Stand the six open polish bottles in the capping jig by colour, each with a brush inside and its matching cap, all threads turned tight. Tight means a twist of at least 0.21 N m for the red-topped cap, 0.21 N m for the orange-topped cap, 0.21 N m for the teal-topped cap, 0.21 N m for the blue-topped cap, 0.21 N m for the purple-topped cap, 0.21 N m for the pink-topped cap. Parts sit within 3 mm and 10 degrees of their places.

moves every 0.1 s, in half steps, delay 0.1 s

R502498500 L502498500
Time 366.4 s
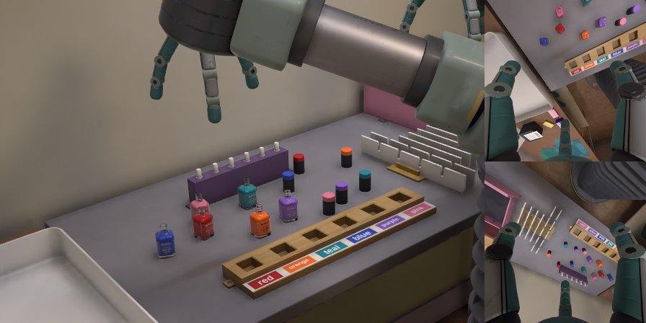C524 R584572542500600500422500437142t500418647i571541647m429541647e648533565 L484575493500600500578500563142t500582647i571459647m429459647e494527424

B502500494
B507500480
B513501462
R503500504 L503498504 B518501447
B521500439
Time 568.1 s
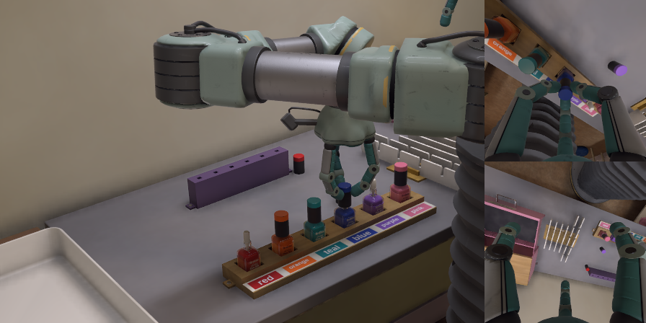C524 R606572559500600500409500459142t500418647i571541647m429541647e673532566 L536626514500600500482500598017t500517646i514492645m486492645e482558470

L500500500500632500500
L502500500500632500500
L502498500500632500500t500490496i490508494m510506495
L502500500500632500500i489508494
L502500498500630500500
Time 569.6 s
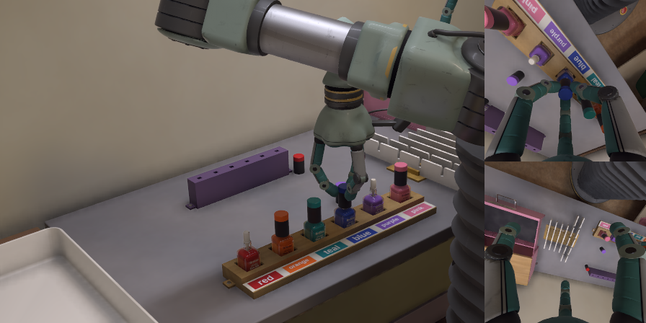C524 R605572559500600500409500459142t500418647i571541647m429541647e673532566 L536626514500600500529500404017t500517645i514492646m487492646e486539474

hold
Lt500491496i490508494m509506495
L502500498t500492496i491508495m508505496
Li492507495
Lt500494497i494505497m506504497
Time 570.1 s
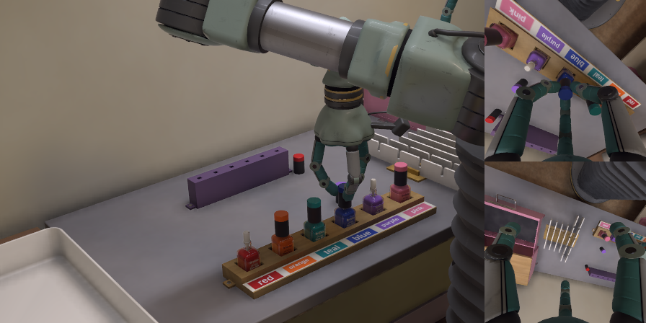C524 R605572559500600500409500459142t500418647i571541647m429541647e673532566 L536626514500600500520500402017t500517645i514492646m486492646e486538474

L502498498t500498499i498502499m502501499
Lt500501500i501500500m499500500
L502496498t500502500i502499500m498499500
L502498498500492500500t500503500i503498500m497498500
L502498498500454500500t500504500i504498500m496498500e503504504
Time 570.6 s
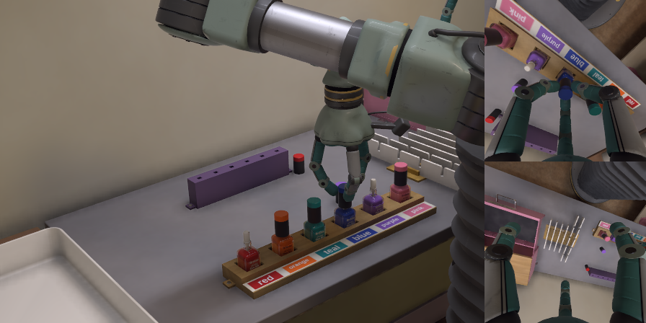C524 R605572559500600500409500459142t500418647i571541647m429541647e673532566 L536626514500600500521500402022t500520646i517491646m484491646e486538473

L502498498500410500500t500505500i505497500m495497500
L502496500500380500500t500504501i504498501m496497501
L502496500500370500500m497498501
L500498500500368500500
L500498498500368500500
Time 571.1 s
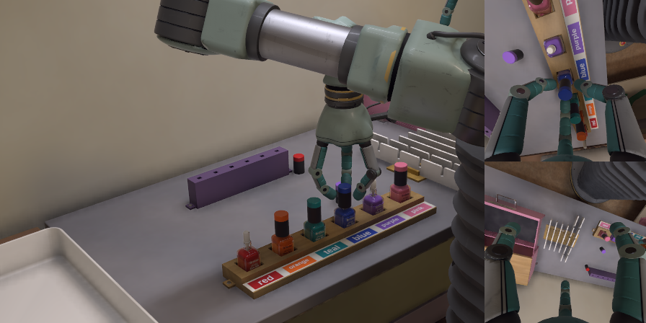C524 R605572559500600500409500459142t500418647i571541647m429541647e673532566 L536626514500600500587500451033t500525647i521488647m479488647e485543473

L502498498500368500500
L502498498500368500500
L502498498500368500500
L502498498500368500500
L502498498500368500500e500524502
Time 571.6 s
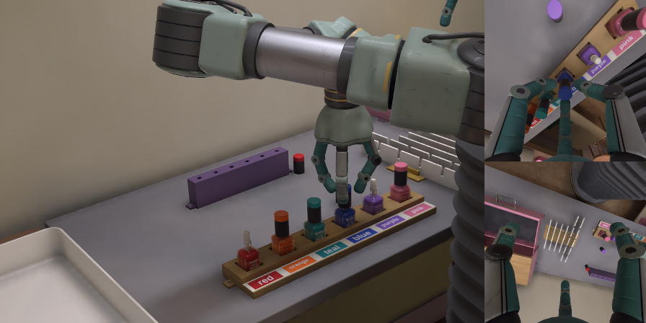C524 R605572559500600500409500459142t500418647i571541647m429541647e673532566 L536626514500600500587500550033t500525647i522488647m479488647e483550471

L502498498500368500500
L502498498500368500500
L502496498500368500500
L502498498498368500500
L502498498498368500500
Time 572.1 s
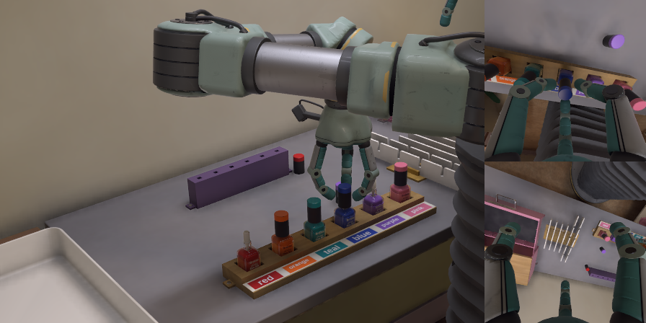C524 R605572559500600500409500459142t500418647i571541647m429541647e673532566 L536626514500600500502500600033t500525647i522488647m479488647e482556470

L502498500500368500500
L502498500500372502500
L502498498500394502500
L502498498500422500500
L502498498500458500500
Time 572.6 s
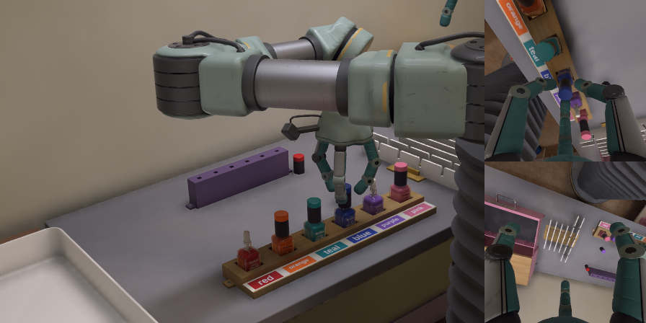C524 R605572559500600500409500459142t500418647i571541647m429541647e673532566 L536626514500600500423500564033t500525647i522488647m479488647e482562470

L500498500500482500500
hold
L502496500
hold
hold
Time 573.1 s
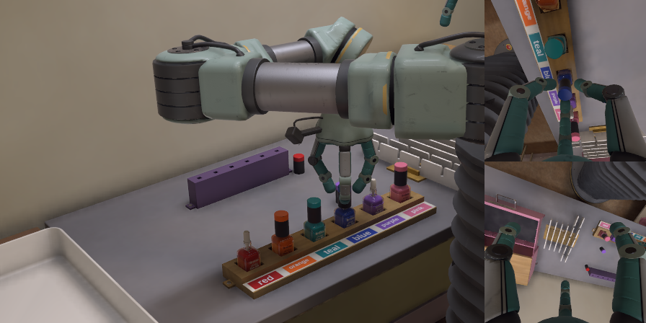C524 R605572559500600500409500459142t500418647i571541647m429541647e673532566 L536626514500600500418500558033t500525647i522488647m479488647e482563470

L502498498
hold
L502500498
hold
hold
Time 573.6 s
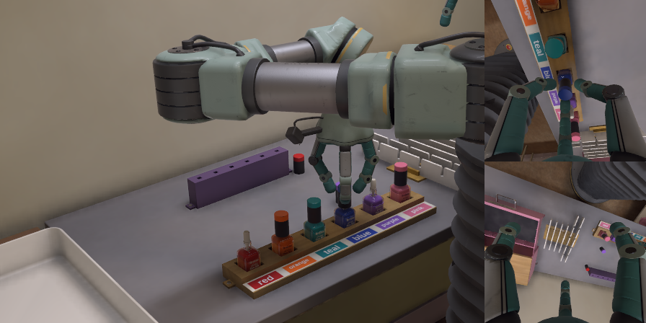C524 R605572559500600500409500459142t500418647i571541647m429541647e673532566 L536626514500600500418500558033t500525647i522488647m479488647e482563470

hold
L502498498t500496500i496502500m504502500
L502500498t500495500i495502500
Lt500495500i495502500m505503500
Lt500495500i495503500m505503500
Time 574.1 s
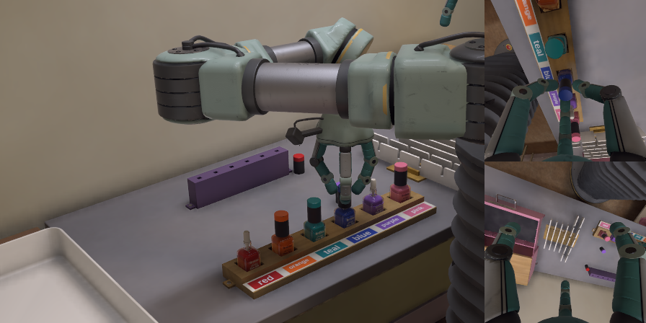C524 R605572559500600500409500459142t500418647i571541647m429541647e673532566 L536627514500600500419500558025t500520647i517490647m482490647e482563470

Lt500497499i496503498m504503498
L502498498500508500500t500488495i485509492m515509492
L502498498500546500500t500484492i481511488m519511488
L502498500500588500500t500484492i481511488m519511488
L502498500500618500500i482511489e501466508
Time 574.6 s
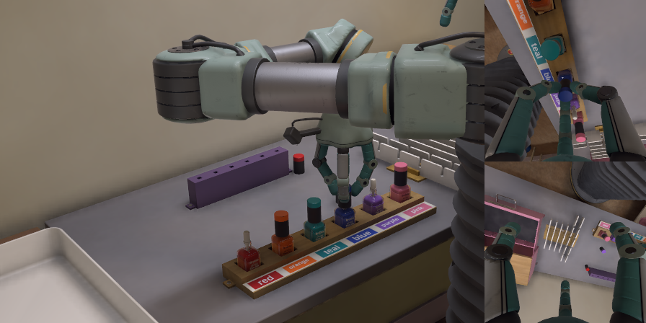C524 R605572559500600500409500459142t500418647i571541647m429541647e673532566 L536627514500600500435500576016t500517646i513492645m486492646e482562470

L502496500500628500500
L500496498500630500500
L502498498500632500500
L502498498500632500500
L502498498500632500500
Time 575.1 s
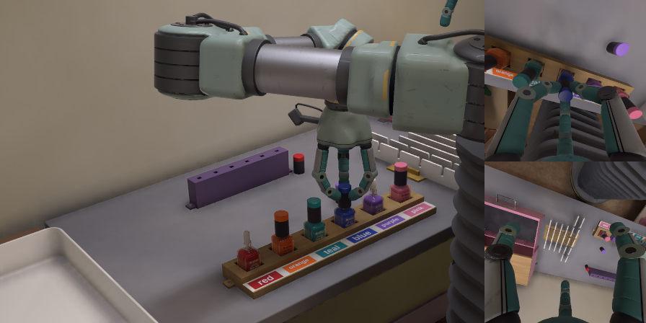C524 R605572559500600500409500459142t500418647i571541647m429541647e673532566 L536627514500600500530500595016t500517646i513492645m486492646e482554471

L502498500500630500500
L502498498500630500500
L502498500500630500500
L502498498500632498500
L502498498500632498500e509468507
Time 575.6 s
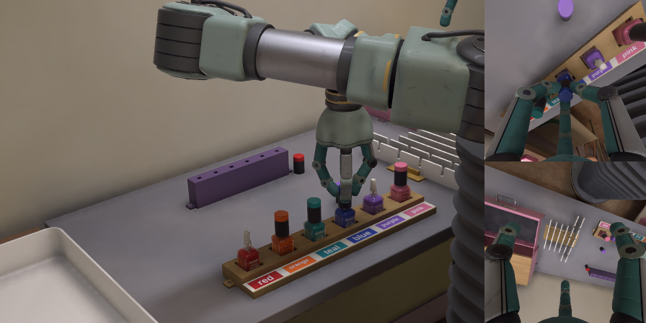C524 R605572559500600500409500459142t500418647i571541647m429541647e673532566 L536627514500600500597500524016t500517646i513492645m486492645e483548472

L500498498500630500500
L502498498500630500500
L502498498500630500500
L502498500500632500500
L502498500500632500500
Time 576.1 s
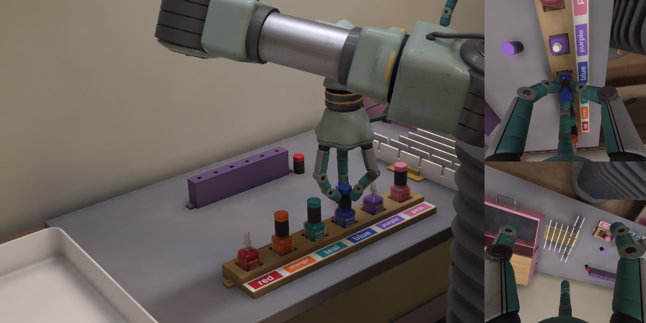C524 R605572559500600500409500459142t500418647i571541647m429541647e673532566 L536627514500600500571500430016t500517646i513492645m486492645e485541473

L502498500500632500500
L502498498500626500500
L502498498500604500500
L502498498500576500500
L502498498500544500500
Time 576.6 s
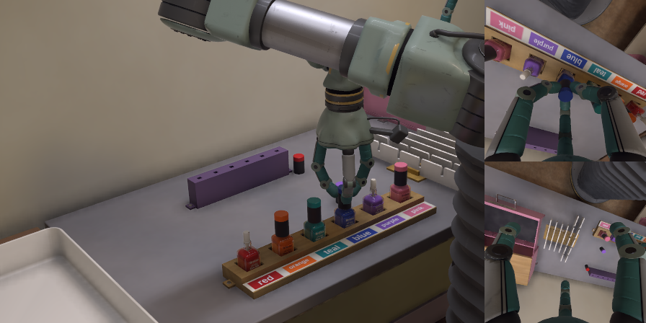C524 R605572559500600500409500459142t500418647i571541647m429541647e673532566 L536628514500600500491500400016t500517646i513492645m486492645e487537475

Lt500484492m518512489
hold
hold
L502496500t500488494i487508492m514509492
Lt500496498i495503498m505503498
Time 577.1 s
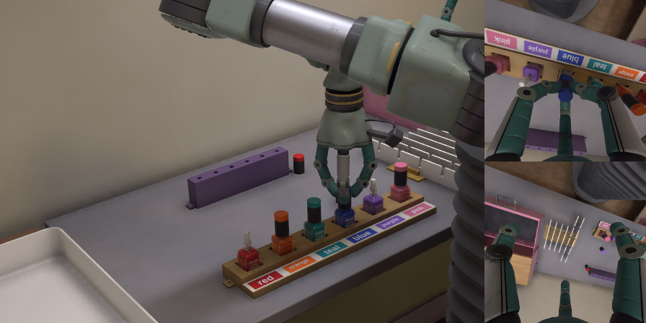C524 R605572559500600500409500459142t500418647i571541647m429541647e673532566 L536628514500600500483500401016t500517646i513492645m486492646e487536475

Lt500501500i501500500m499500500
L500496498500492500500t500502500i502499500m498499500
L500496498500456500500t500503500i503498500m498498500e498504500
L502496498500414500500t500504500i503498500m497498500
L502498498500386500500t500505500i505497500m495497500
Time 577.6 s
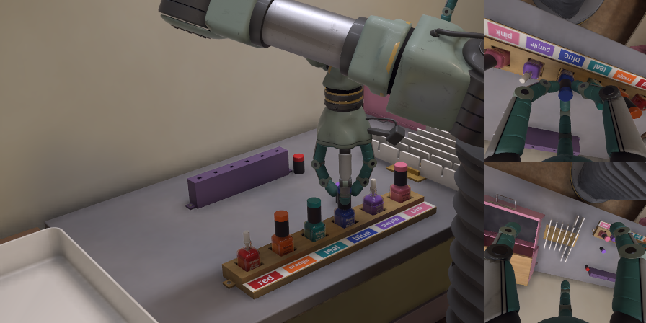C524 R605572559500600500409500459142t500418647i571541647m429541647e673532566 L536627514500600500506500400024t500521646i517490646m483490646e487537475

L502498498500376500500
L500498498500374500500i504498500
L502498498500374500500i502499501m498499501
L502498498500374502500
L502498500500374502500
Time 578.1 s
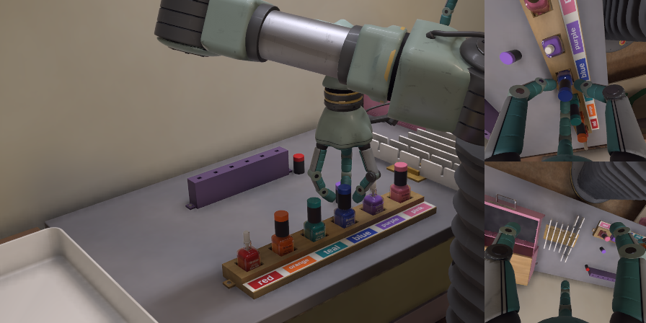C524 R605572559500600500409500459142t500418647i571541647m429541647e673532566 L536627514500600500586500449034t500525646i522487647m479487647e485543473

L502498498500374500500e495524497
L502498498502374500500
L502496498500374500500
L502496498500374500500
L500498500500374500500t500501501
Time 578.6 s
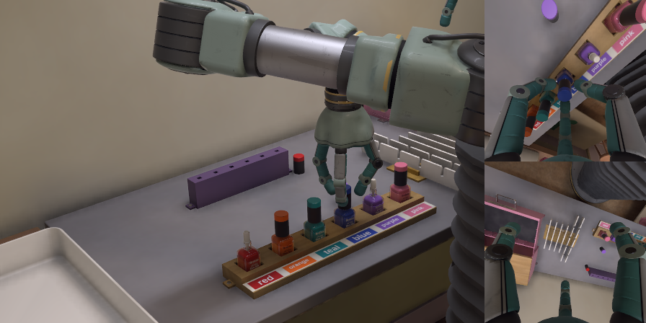C524 R605572559500600500409500459142t500418647i571541647m429541647e673532566 L536627514500600500590500544034t500525646i522487647m478487647e483549472

L500498500500374502500
L502498500500374502500
L502498498500374500500
L502498498500374500500
L502498498500374500500
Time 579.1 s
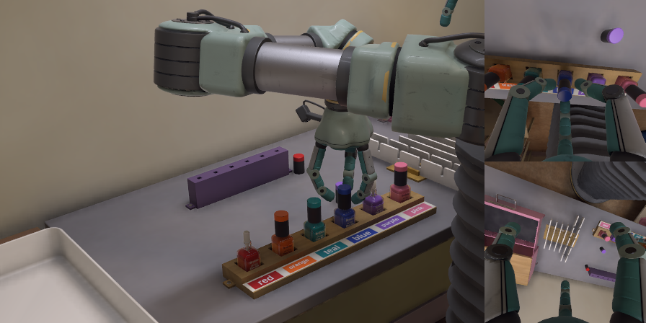C524 R605572559500600500409500459142t500418647i571541647m429541647e673532566 L536627514500600500523500597035t500526647i522487647m478487647e482554471

L502498500500374500500e500526502
L502498498500378500500
L502498498500398500500
L502498498500424500500
L502498498500456500500
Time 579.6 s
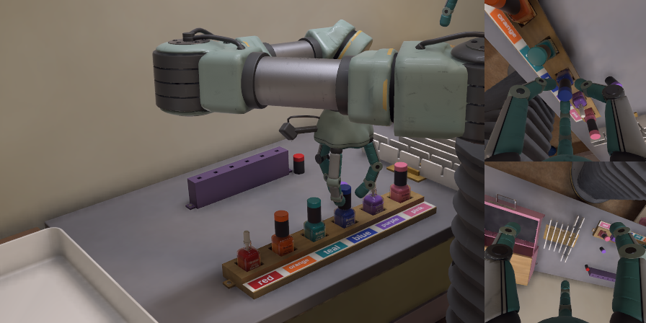C524 R605572559500600500409500459142t500418647i571541647m429541647e673532566 L536627514501600500434500575034t500526647i522487647m478487647e482561470

hold
hold
hold
L502498500t500495500i496502500m504503500
Lt500494500i495503500m505503500
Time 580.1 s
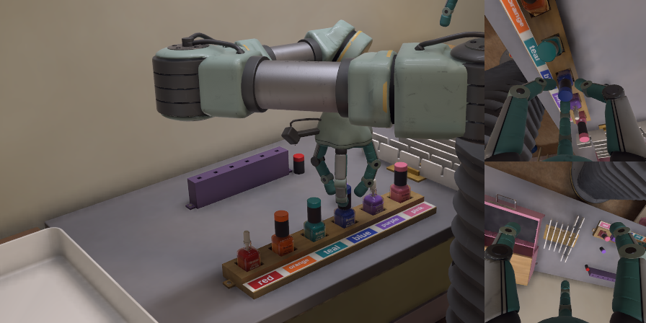C524 R605572559500600500409500459142t500418647i571541647m429541647e673532566 L536627514501600500428500569033t500524647i521488647m479488647e482562470

L502500500t500494500m505503500
Lt500494500i495503500m505503500
Lt500495498i495503498m506503498
L502496498500508502500t500489495i486508493m514508493
L502498498500546502500t500494497i492505496m508504496
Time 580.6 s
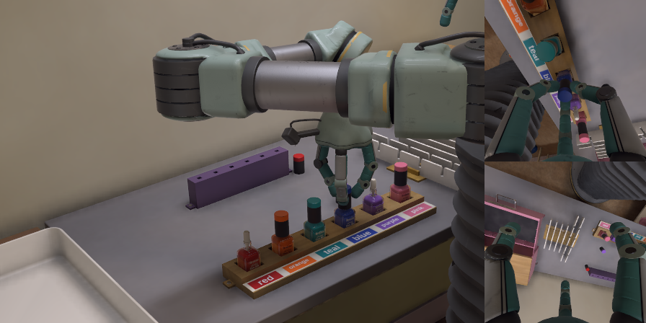C524 R605572559500600500409500459142t500418647i571541647m429541647e673532566 L536628514500600500428500570018t500516646i515491646m486492646e482562470

L502498498500588500500m507504496
L502498498500618500500t500494498i492505496m508504496
L502496500500628500500t500493497i491505495m509505495
L502498498500630500500t500492496i489506494m511506494
L502498500500630500500t500491496i488507494m512506494e505466509
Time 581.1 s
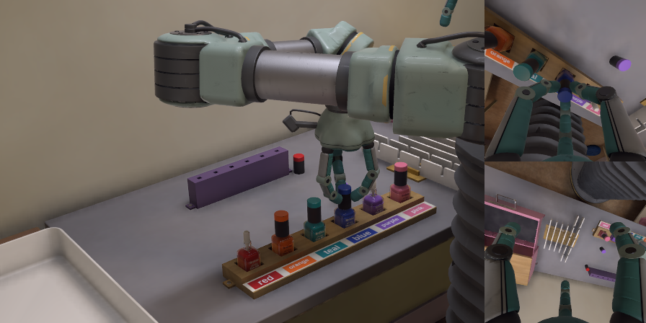C524 R605572559500600500409500459142t500418647i571541647m429541647e673532566 L536628514500600500504500600017t500516646i515491646m486492646e482557471

L502498498500630500500
L502498500500630500500t500490495i487508493m513507493
L502498498500630500500
L500498500500630500500i487507493m513506493
L500498498500630500500t500491496i487508493
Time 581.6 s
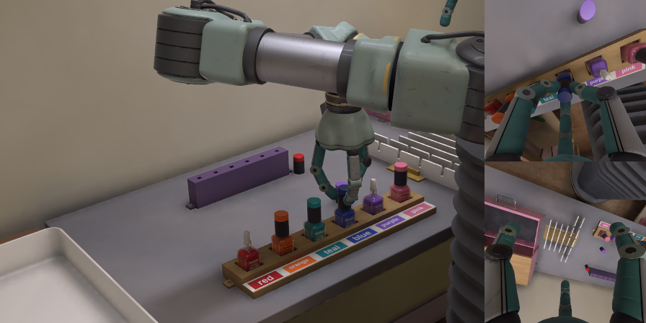C524 R605572559500600500409500459142t500418647i571541647m429541647e673532566 L536628514500600500587500550016t500516646i515491646m486492646e483550472

L502498498500630500500
L502498498500630500500t500490495i486508492m514507492
L502498500500630498500
L502498500500630498500e509466507
L502498500500626500500
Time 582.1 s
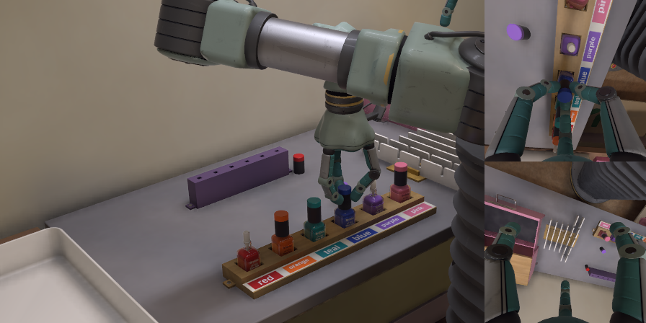C524 R605572559500600500409500459142t500418647i571541647m429541647e673532566 L536628514500600500592500461016t500516646i515492646m486492646e484545473

L502498498500608500500t500489495i485509492m515507492
L502496498500586500500t500493497i490507495m511504495
L500498498500570500500m512504495
L500498500500562500500t500491496i491509494m515503493
L500498498500558500500t500489495i491511494m517503492
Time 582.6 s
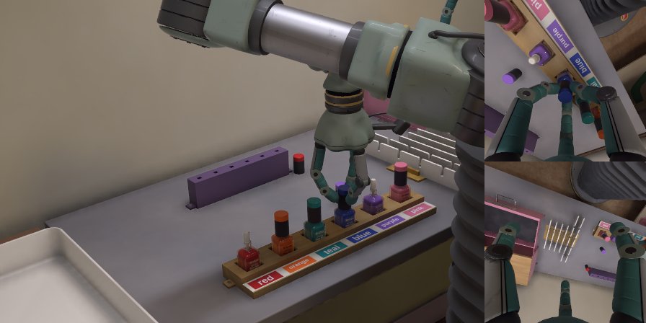C524 R606572559500600500409500459142t500418647i571541647m429541647e673532566 L536628514500600500537500407017t500516646i512489645m484494646e486539474

L500498500500554500500i491513493m519503491
L502498500502550500500i492514493m518501492
L502496500500548500500i493515493m518500493
L502496500500544500500i494516494m518498493
L502496500500540500500i496517494m518496493
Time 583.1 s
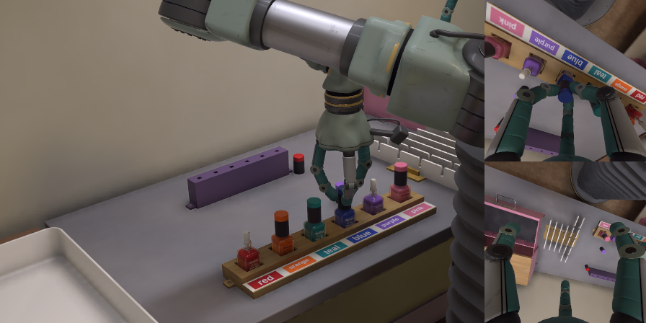C524 R605572559500600500409500459142t500418647i571541647m429541647e673532566 L536628514500600499500499400016t500516646i510487645m484498645e487537475

L502496500502532500500t499490495i497519494m518494494
L502496500502526500500
Lt499491495i497518494m517493494
L500498500500508502500t499491496
Lt499491496
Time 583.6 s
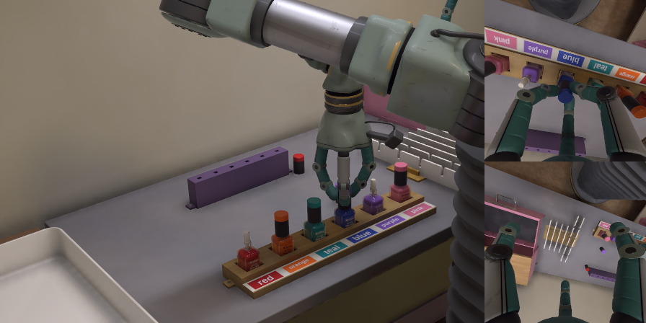C524 R605572559500600500409500459142t500418647i571541647m429541647e673532566 L536628514500600500483500401017t500516646i509487645m484499645e488536475

Lt499488495i496520493m519493494
Lt499487494i495522492m520493493
Lt499490495i493514494m514498495
L504496499t500497499i498505499m504499499
L504494499t500501500i501500500m499499500
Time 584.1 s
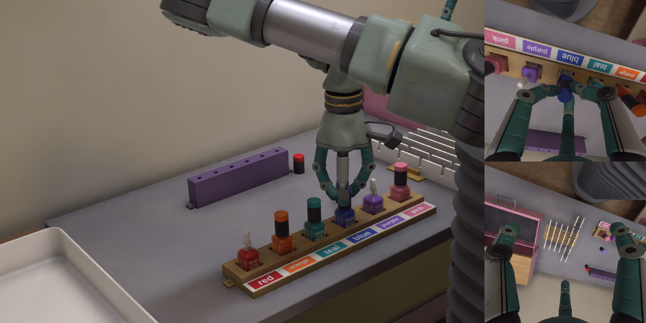C524 R605572559500600500409500459142t500418647i571541647m429541647e673532566 L535628514500600500483500401017t500517646i509486645m484500645e488536475

Lt500502500i503500500m498498500
Lt500503500i504499500m498497500
Lt500504500i504499500m497496500
L502494498500496500500t500506500i507500501m496493501
L499480496500470500500i508501501m497492501
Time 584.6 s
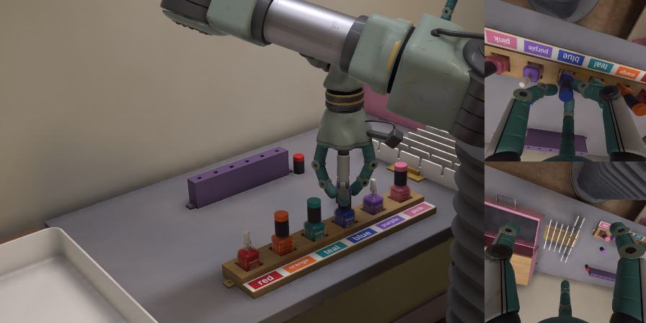C524 R605572559500600500409500459142t500418647i571541647m429541647e673532566 L536628515500600500483500401027t500523647i515485645m480495645e488535476

L500462498500438500500i506502501m498493501
L501450506500406500500i504502501
L505450518500390500500
L505462532500382500500m500499500
L506474544500380500500m500499500e512502525
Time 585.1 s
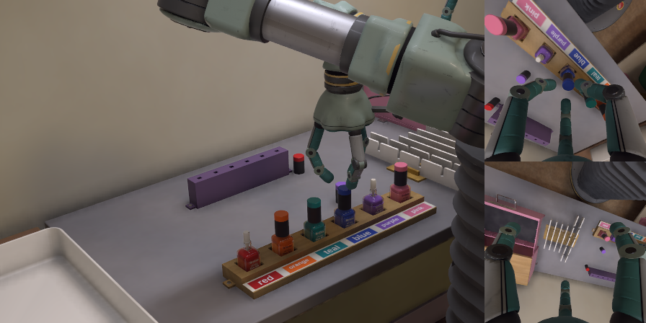C524 R605572559500600500409500459142t500418647i571541647m429541647e673532566 L536619517500600500549500413034t500525647i521487647m478488646e487534474

L505486550500380500500e515506532
L506490552500380500500
L506494552500380500500
L505496550500380500500
L506500552502380502500
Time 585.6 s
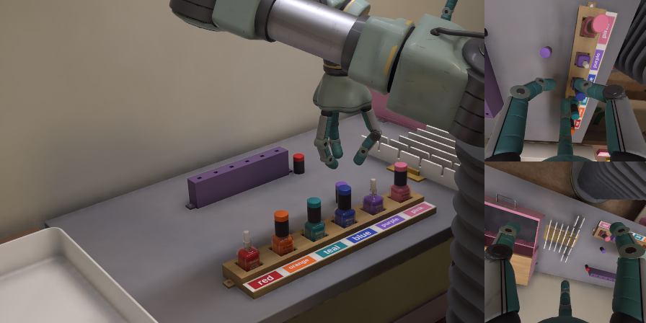C524 R605572559500600500409500459142t500418647i571541647m429541647e673532566 L537617529500600499599499488034t500525647i521487647m478488646e491536481

L506502554502380502500
L507508558500380502500
L506518556500386500500
L504542544500418500500
L502564526502454500500
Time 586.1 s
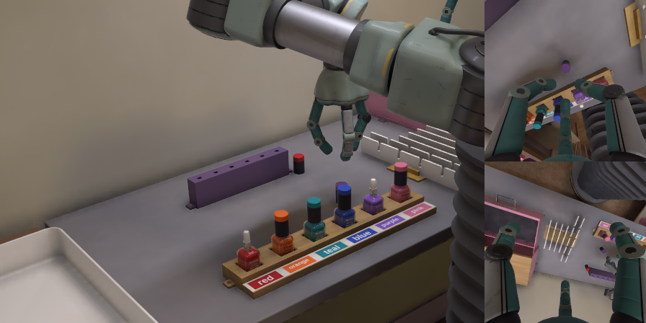C524 R606572559500600500409500459142t500418647i571541647m429541647e673532566 L538621542500600499573500569034t500525647i521487647m478488646e495543489

L501568510
L500556502
L502532498
L501514496
hold
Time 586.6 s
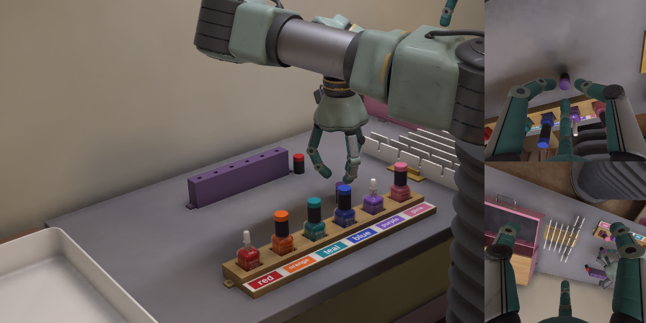C524 R605572559500600500409500459142t500418647i571541647m429541647e673532566 L538632543500600500568500574034t500525647i521487647m478488646e495550492

hold
hold
hold
hold
L500496500
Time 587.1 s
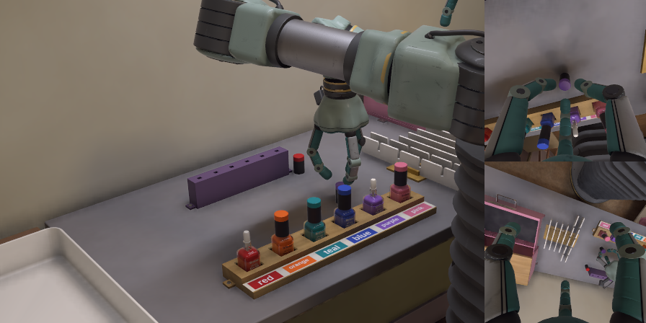C524 R606572559500600500409500459142t500418647i571541647m429541647e673532566 L538632543500600500568500573034t500525647i521487647m478488646e495550492

hold
hold
hold
L501508496
L501520494
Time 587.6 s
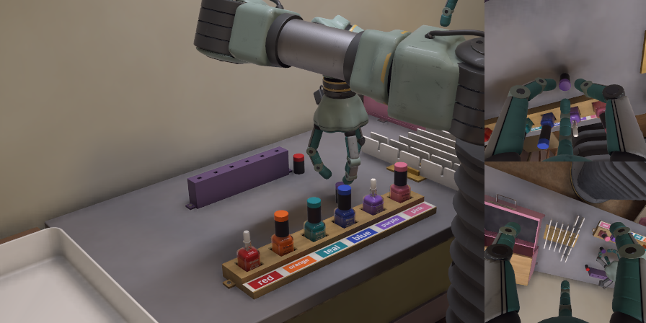C524 R606572559500600500409500459142t500418647i571541647m429541647e673532566 L538632543500600500568500573034t500525647i521487647m478488646e495551492

L501528494
L501526496
L502520498
L502512498
hold
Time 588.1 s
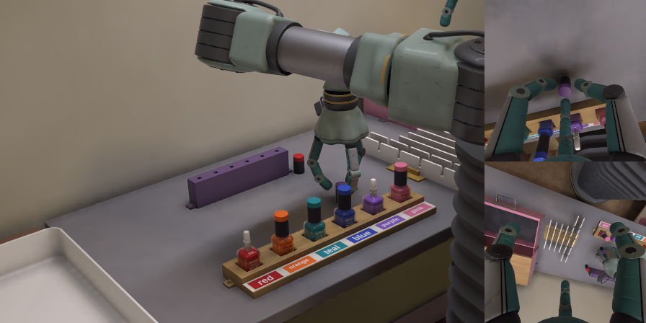C524 R606572559500600500409500459142t500418647i571541647m429541647e673532566 L538638543500600500568500573034t500525647i521487647m478488646e495554492

hold
hold
L500500498t500496500i496503500m503501500
Lt500495500i495503500m504502500
L500500498t500495500i495503500
